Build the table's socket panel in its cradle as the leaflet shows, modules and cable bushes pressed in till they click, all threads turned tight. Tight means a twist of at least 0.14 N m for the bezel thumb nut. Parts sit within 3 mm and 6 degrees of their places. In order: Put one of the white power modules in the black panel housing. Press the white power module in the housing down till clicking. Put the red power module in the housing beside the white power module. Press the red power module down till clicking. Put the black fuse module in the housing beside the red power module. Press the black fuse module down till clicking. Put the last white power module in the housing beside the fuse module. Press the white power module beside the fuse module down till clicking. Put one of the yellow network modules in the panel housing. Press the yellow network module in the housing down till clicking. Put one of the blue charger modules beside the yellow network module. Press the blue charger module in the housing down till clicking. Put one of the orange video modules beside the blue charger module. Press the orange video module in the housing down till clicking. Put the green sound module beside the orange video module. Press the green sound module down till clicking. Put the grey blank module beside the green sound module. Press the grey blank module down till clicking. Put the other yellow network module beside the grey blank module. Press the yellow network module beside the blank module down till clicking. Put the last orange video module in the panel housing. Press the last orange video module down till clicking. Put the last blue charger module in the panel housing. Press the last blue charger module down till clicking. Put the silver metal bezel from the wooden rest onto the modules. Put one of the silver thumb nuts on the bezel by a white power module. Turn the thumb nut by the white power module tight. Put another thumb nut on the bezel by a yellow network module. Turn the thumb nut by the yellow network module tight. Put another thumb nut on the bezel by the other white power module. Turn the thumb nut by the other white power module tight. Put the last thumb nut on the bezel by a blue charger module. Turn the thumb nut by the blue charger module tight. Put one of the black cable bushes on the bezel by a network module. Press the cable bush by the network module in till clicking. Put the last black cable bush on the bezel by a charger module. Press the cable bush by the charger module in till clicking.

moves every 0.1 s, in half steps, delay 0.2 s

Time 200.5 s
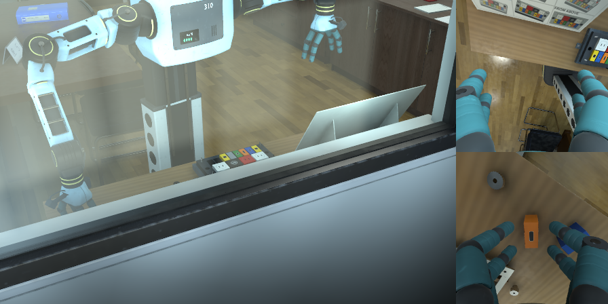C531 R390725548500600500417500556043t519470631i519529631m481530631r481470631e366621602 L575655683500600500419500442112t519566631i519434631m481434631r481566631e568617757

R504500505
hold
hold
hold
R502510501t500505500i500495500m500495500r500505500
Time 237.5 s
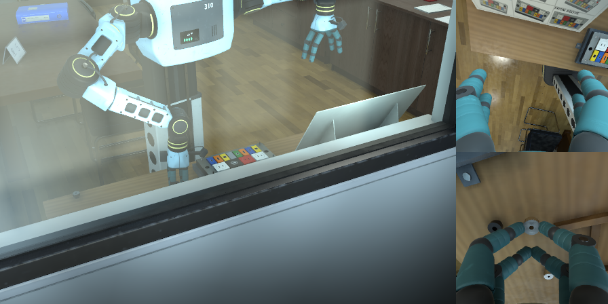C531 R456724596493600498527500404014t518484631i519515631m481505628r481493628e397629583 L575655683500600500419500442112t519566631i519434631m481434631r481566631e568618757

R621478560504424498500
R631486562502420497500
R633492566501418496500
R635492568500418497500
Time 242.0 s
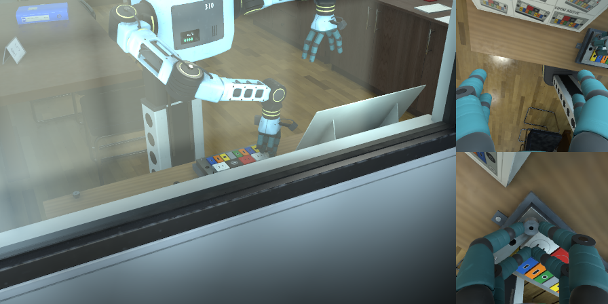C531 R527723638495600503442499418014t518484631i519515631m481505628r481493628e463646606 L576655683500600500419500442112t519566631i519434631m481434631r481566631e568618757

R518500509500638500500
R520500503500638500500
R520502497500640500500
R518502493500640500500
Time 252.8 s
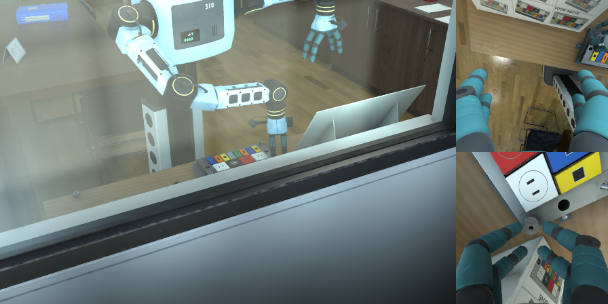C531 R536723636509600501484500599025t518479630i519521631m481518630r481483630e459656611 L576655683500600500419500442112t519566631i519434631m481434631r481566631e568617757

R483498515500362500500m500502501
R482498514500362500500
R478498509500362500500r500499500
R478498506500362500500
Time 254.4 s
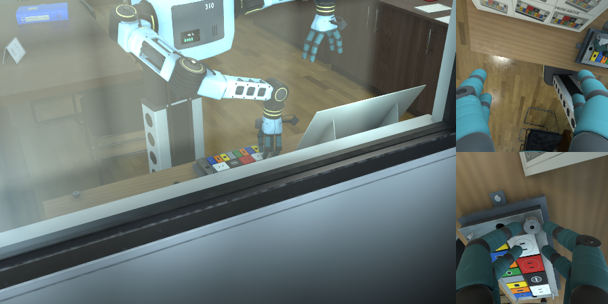C531 R527722633492600496540500408026t518479631i519521631m481521631r481479631e466641606 L576655683500600500419500442112t519566631i519434631m481434631r481566631e568618757

R514498488500362500500
R516500492500362500500
R518500496500364500500
R516502499500372500500
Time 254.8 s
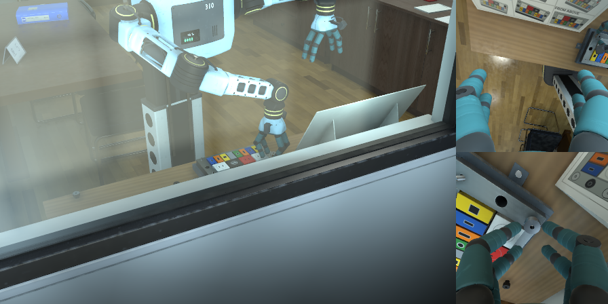C531 R530722631497600492595500469026t518479631i519521631m481521631r481479631e467638605 L576655683500600500419500442112t519566631i519434631m481434631r481566631e568618757

R512502501500410500500
R504502501500454500500
R499500502
hold
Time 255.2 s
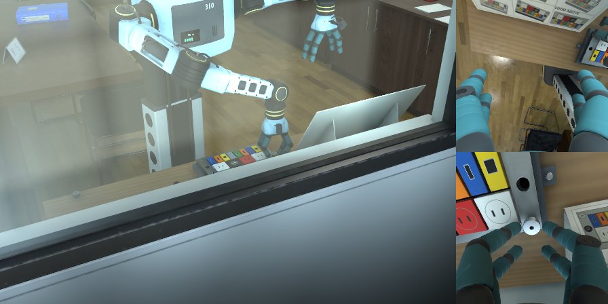C531 R533723631502600492596500528026t518479631i519521631m481521631r481479631e468636606 L576655683500600500419500442112t519566631i519434631m481434631r481566631e568618757

hold
R497500500t500506500i500495500m500495500r500505500
hold
R497500500501504498500t500506500i500495500m500495500
R496500499501510498500t500501500i500495500m500495500r500505500
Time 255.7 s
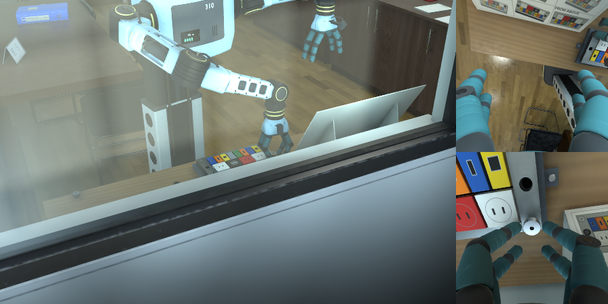C531 R533723631502600492596500529021t518482631i519519631m481519631r481480631e468636606 L576655683500600500419500442112t519566631i519434631m481434631r481566631e568618757

R496500499500518500500i500499500m500496500r500505500
R493500500500532500500t500507497i500491496m500492497r500507497
R487500500498566499500t501513494i500483492m500485493r500514493
R482498501498602499500t501517493i500476489m500481490r500519491
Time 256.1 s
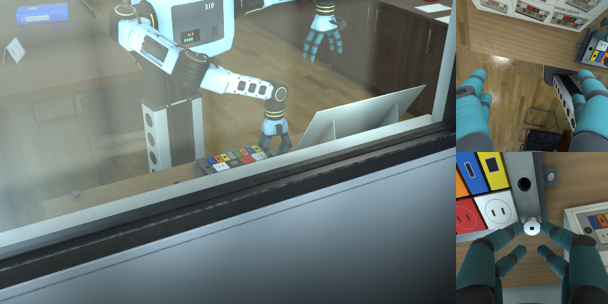C531 R532723631502600492597500522018t518483632i519517632m481514631r481486631e468637606 L576655683500600500419500442112t519566631i519434631m481434631r481566631e568618757

R479498504500626500500i500477490r500515493
R480498507500634500500m500489494r500511495
R481498511500636500500
R483498515500636500500e492524504
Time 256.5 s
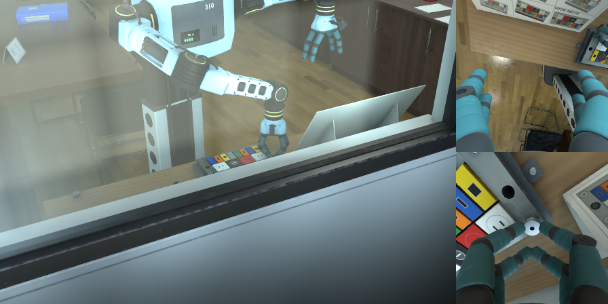C531 R530723631497600492593500462014t519485631i519516631m481505627r481494627e467639606 L576655683500600500419500442112t519566631i519434631m481434631r481566631e568618757

R487498517500636500500e491526506
R491498518500636500500
R495498519498636499500
R498498519498636499500
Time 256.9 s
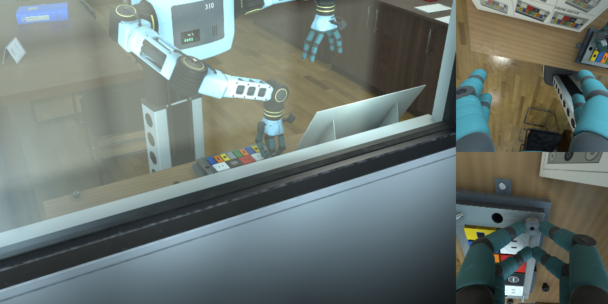C531 R527723634491600498524500403014t519485631i519516631m481505627r481494627e466643606 L576655683500600500419500442112t519566631i519434631m481434631r481566631e568617757

R503498520500636500500
R507498518500636500500
R511498516500636500500
R513498513500636500500
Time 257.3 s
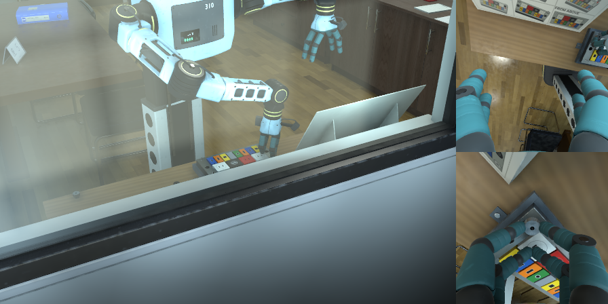C531 R527723637492600504453500412014t519485631i519516631m481505627r481494627e464646607 L576655683500600500419500442112t519566631i519434631m481434631r481566631e568617757

R514498508498636499500
R515498507498636499500t499515494i501477489
R516498502498636499500
R517498498500636500500e490524510
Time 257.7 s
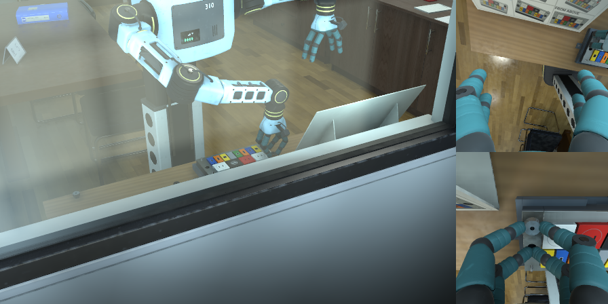C531 R530723640497600508403499476014t519485631i519516631m481505627r481494627e463649608 L576655683500600500419500442112t519566631i519434631m481434631r481566631e568617757

R515498494500636500500
R513498490500636500500
R510498487498636499500
R508498486498636499500
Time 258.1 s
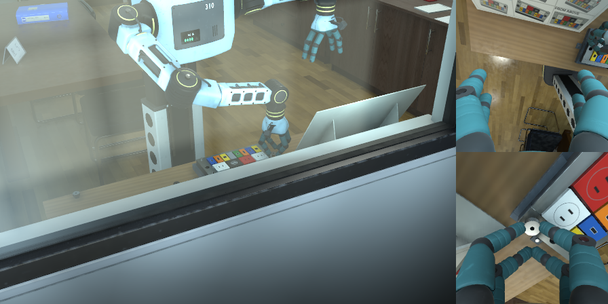C531 R534723639504600508417499556014t518485631i519516631m481505627r481494627e461653609 L576655683500600500419500442112t519566631i519434631m481434631r481566631e568618757

R505498484498636499500
R501498483500636500500
R496496482500636500500
R492498481500636500500
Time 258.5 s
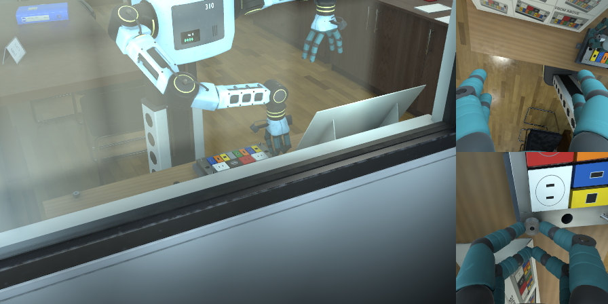C531 R536723635508600501497499600014t518485631i519516631m481505627r481494627e459656611 L576655683500600500419500442112t519566631i519434631m481434631r481566631e568618757

R488498483498636499500
R487496485498630499500
R489496491498590499500
R492498497500546500500
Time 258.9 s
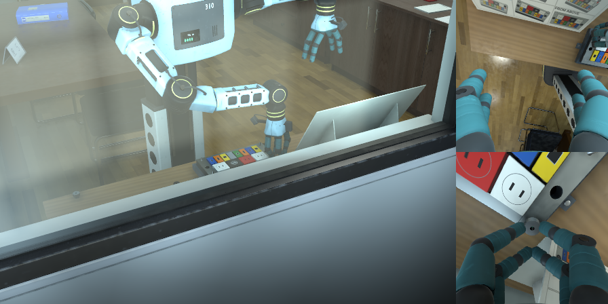C531 R535723632507600495564499577014t518485631i519516631m481505627r481494627e457660614 L576655683500600500419500442112t519566631i519434631m481434631r481566631e568618757

hold
hold
hold
hold
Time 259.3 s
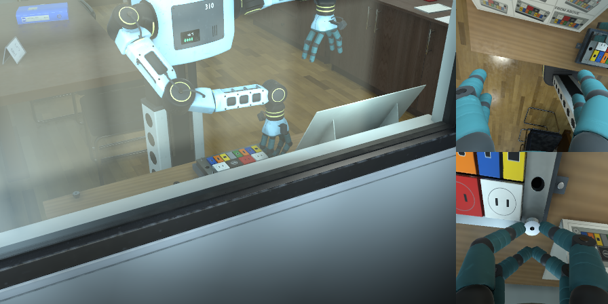C531 R534723631505600493584500554014t518485631i519516631m481505627r481494627e457661615 L576655683500600500419500442112t519566631i519434631m481434631r481566631e568618757

hold
R499496502
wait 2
R499494502t500508497i500488495m500494497r500505497
R499492502t500501500i500501500m500501500r500501500
R499492502500492500500t500498500i500502500m500502500r500498500
R500494503500478500500t500496500i500504500m500504500r500496500
R504496508500440500500t500495499i500506500m500508501r500492501
R506498512500402500500t500495500i500504500m500510503r500490503
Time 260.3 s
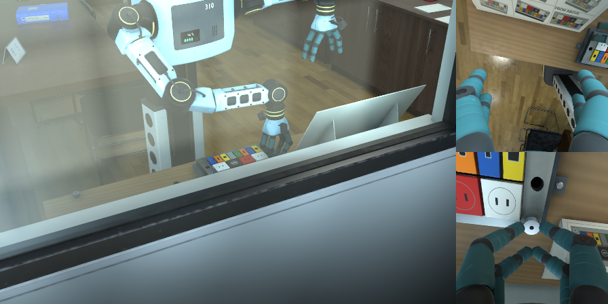C531 R534722632506600493581500559019t518482631i519518631m481508628r481492628e457661615 L576655683500600500419500442112t519566631i519434631m481434631r481566631e568618757

R506498515500374500500t501498500i500502500m500510503r500490503
R505498516500366500500m500507502
R501498518500364500500m500505501r500495501
R497498520502362501500
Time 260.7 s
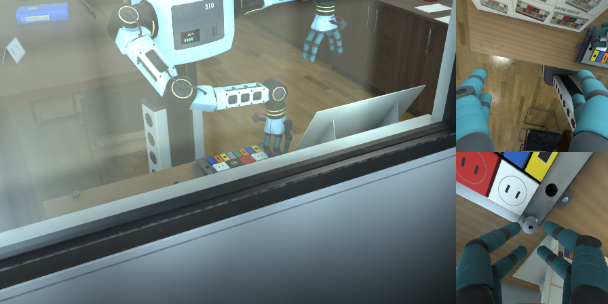C531 R536722634508600497536500593027t518478631i519522631m481517630r481483630e459657612 L576655683500600500419500442112t519566631i519434631m481434631r481566631e568618757

R493498520500362500500
R488498519500362500500
R483498515500362500500
R480498513502362501500e508486496
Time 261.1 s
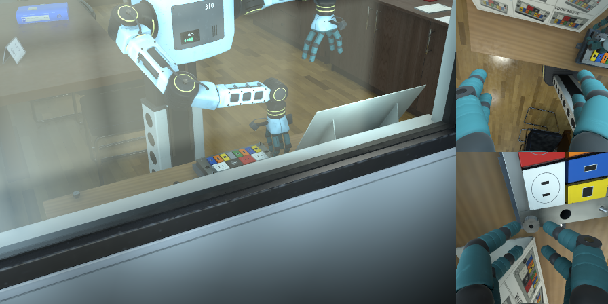C531 R535722638507600504454500589027t519478631i519522631m481521631r481479631e461653609 L576655683500600500419500442112t519566631i519434631m481434631r481566631e568618757

R480498510502362501500
R478498506502362501500
R477498500501362498500
R477498497501364498500
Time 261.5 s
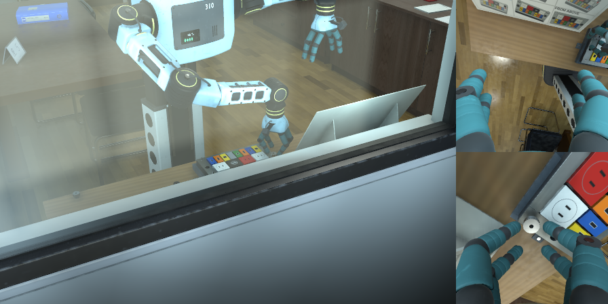C531 R532722640500600508401499514027t519478631i519522631m481521631r481479631e462650608 L576655683500600500419500442112t519566631i519434631m481434631r481566631e568618757

R478498493500364500500
R480498490500362500500
R484498485500362500500
R487498485500362500500
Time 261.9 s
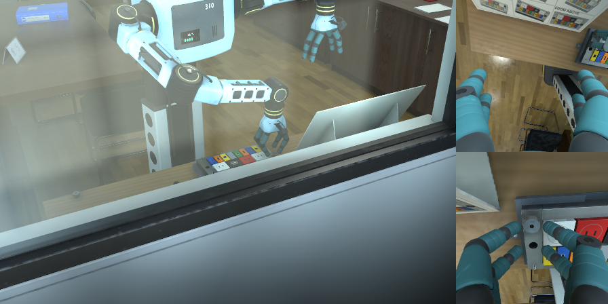C531 R529722639495600507417500444027t519478631i519522631m481521631r481479631e463646606 L576655683500600500419500442112t519566631i519434631m481434631r481566631e568618757

R492498481500362500500
R495498481500362500500
R500498480500362500500
R502498481500364500500
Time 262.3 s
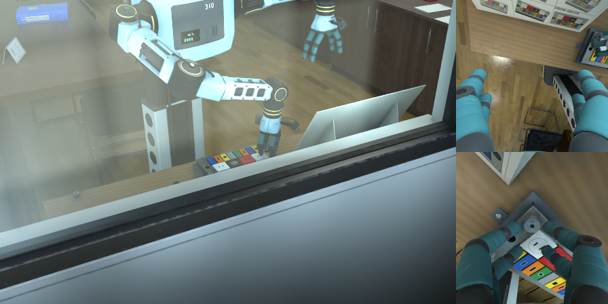C531 R527722636492600500488499401027t519479631i519522631m481521631r481479631e465642606 L576655683500600500419500442112t519566631i519434631m481434631r481566631e568618757

R508498483500364500500
R509498484500362500500
R514498488500362500500
R516498492500362500500
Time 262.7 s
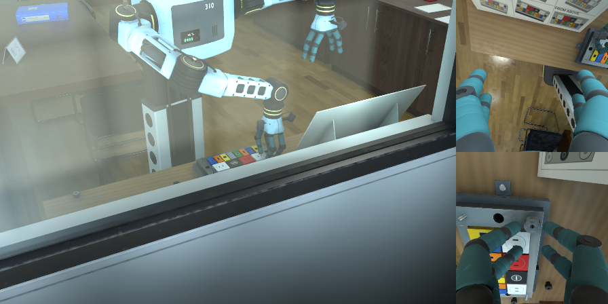C531 R528722632494600494566499425027t519479631i519522631m481521631r481479631e467639605 L576655683500600500419500442112t519566631i519434631m481434631r481566631e568618757

R518502496500364500500
R517502498500372500500
R510502500500410500500
hold
